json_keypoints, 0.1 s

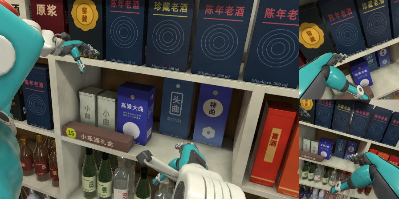R 314 -67 1565, -11 74 -67, 82 45 36, 63, tips 10 -8 81, 14 69 82, 3 70 83, -8 70 80, -19 69 68. L 258 283 1665, 68 -14 -72, -55 -75 -38, 63, tips 10 18 75, 13 -74 80, 3 -78 79, -8 -78 76, -19 -76 63. Camera 132 -348 1806, 41 84 -36, 91 -42 7
{"right": {"points": [326.8, -155.4, 1645.3, 279.7, -85.5, 1550.2, 347.7, -48.1, 1580.6], "thumb": [9.8, -7.6, 81.3], "index": [13.9, 69.4, 82.1], "middle": [2.6, 69.8, 82.7], "ring": [-8.3, 70.1, 80.3], "little": [-18.6, 68.6, 67.6]}, "left": {"points": [175.7, 299.4, 1750.7, 235.1, 251.3, 1649.2, 280.6, 313.8, 1680.6], "thumb": [9.7, 17.9, 75.5], "index": [13.4, -74.3, 80.0], "middle": [2.5, -77.8, 78.8], "ring": [-8.4, -77.9, 76.1], "little": [-18.8, -75.6, 62.5]}}

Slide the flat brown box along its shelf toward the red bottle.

{"right": {"points": [328.2, -154.4, 1645.0, 281.2, -84.5, 1549.9, 349.2, -47.1, 1580.3]}, "left": {"points": [193.9, 312.7, 1714.7, 240.8, 266.3, 1606.1, 291.2, 326.4, 1634.2], "thumb": [9.8, 13.7, 77.7], "index": [13.9, -71.8, 80.3], "middle": [2.5, -76.2, 78.5], "ring": [-8.4, -76.1, 77.1], "little": [-18.5, -74.1, 63.9]}}
